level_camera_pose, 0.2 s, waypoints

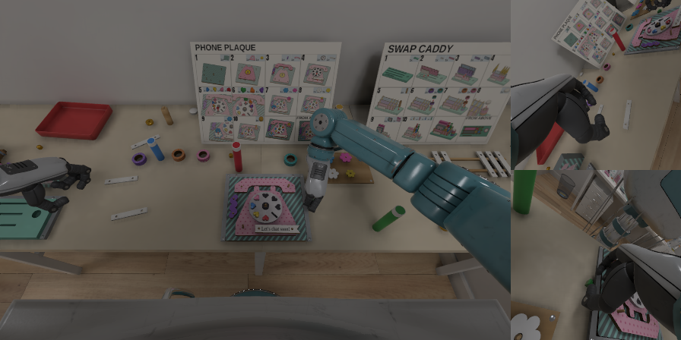R 159 593 286, 0 100 0, -28 0 -96, 14, tips 18 27 107, 17 67 108, 7 44 74. L -384 440 220, -1 100 0, -50 0 -86, 12, tips 17 -27 106, 18 -66 108, 6 -43 74. Base. Head 0 57. Camera 1387, 0 84 54, 100 0 0
R540648321500600500472500404014t500500500i500500500m500500500 L404610305499600500450500414012t500500500i500500500m500500500 B500500500 E500500

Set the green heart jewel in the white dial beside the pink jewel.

R540649321500600500472500404014i500499500
